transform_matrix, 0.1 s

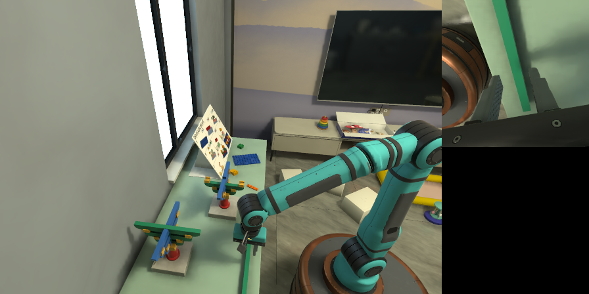R 536 235 818, 0 0 -100, 99 11 0, 36. Camera 467 758 1639, 25 -79 -56, -95 -30 -2
matrix: -0.112 0.994 0.002 0.536 0.994 0.112 0.002 0.235 0.002 0.002 -1.000 0.818; gripper: 0.036

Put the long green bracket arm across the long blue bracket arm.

matrix: -0.112 0.994 0.002 0.536 0.994 0.112 0.002 0.234 0.002 0.002 -1.000 0.810
